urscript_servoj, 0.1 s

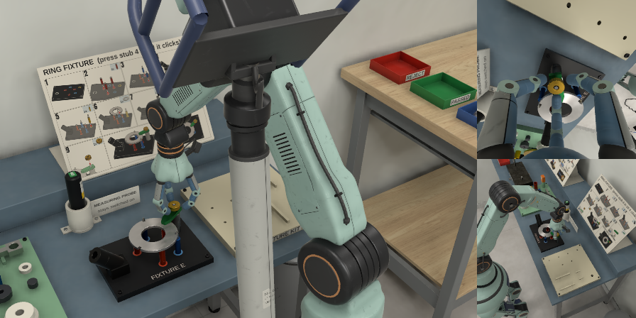R joints -11 22 106 -2 44 -160, 453 90 82, 0 0 -100, -99 13 0, 37, tips 0 -26 147, 23 14 146, -23 13 146. Torso joints 276. Base. Camera -555 562 978, 69 -45 -57, -53 -85 2
servoj([-0.1931, 0.3900, 1.8513, -0.0433, 0.7670, -2.7886])
rq_move(189)
set_thumb([0.000, -0.026, 0.147])
set_index([0.023, 0.014, 0.146])
set_middle([-0.023, 0.013, 0.146])
set_torso([0.276])
set_base([0.000, 0.000, 0.0000])

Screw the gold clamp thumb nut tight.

servoj([-0.1931, 0.3900, 1.8513, -0.0432, 0.7671, -2.7582])
rq_move(202)
set_thumb([0.000, -0.021, 0.147])
set_index([0.020, 0.012, 0.146])
set_middle([-0.020, 0.011, 0.146])
